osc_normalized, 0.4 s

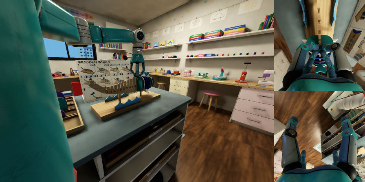R 372 -196 1179, 0 0 -100, 0 100 0, 126, tips 0 -73 123, 72 0 123, 0 72 123, -72 0 123. L 497 525 1011, 1 0 -100, -73 69 -1, 8, tips 0 11 120, 11 0 120, 0 -10 120, -9 0 120. Base. Head 52 17. Camera 135 73 1088, 59 75 -30, 78 -62 0

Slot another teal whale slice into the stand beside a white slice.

[0.000, 0.000, 0.000, 0.000, 0.000, 0.000, -1.00, 0.000, 0.000, 0.000, 0.000, 0.000, 0.000, 0.000, 0.000, 0.000, 0.000, 0.000, 0.000, 0.000, 0.000, 0.000, 0.000, 0.000, 0.000, 0.82, -0.006, 0.063, 0.028, 0.139, 0.019, 0.089, -0.019, -0.136, 0.089, -0.108, 0.019, 0.065, 0.000, 0.000, 0.000, 0.000, 0.000]
